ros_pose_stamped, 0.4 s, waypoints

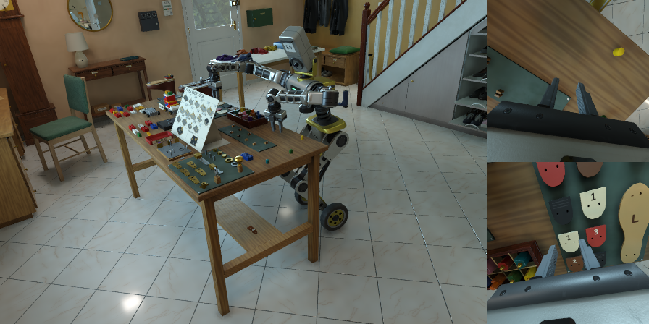R 501 -400 921, -1 0 -100, 19 -98 0, 42. L 357 233 876, -16 -14 -98, -54 84 -4, 34. Base. Camera 1158 1874 1609, -30 -84 -45, -92 37 -8
right_pose: {position: {x: 0.5005, y: -0.3999, z: 0.9208}, orientation: {x: -0.995, y: -0.097, z: 0.003, w: 0.002}}
right_gripper: {position: 0.0419}
left_pose: {position: {x: 0.3573, y: 0.2329, z: 0.8760}, orientation: {x: 0.276, y: -0.955, z: 0.048, w: 0.096}}
left_gripper: {position: 0.0339}
base: {forward: 0.0000, left: 0.0000, turn_left: 0.000}

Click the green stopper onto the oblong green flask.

left_pose: {position: {x: 0.3643, y: 0.3944, z: 0.8524}, orientation: {x: 0.348, y: -0.926, z: 0.053, w: 0.138}}
base: {forward: -0.0001, left: 0.0000, turn_left: 0.000}
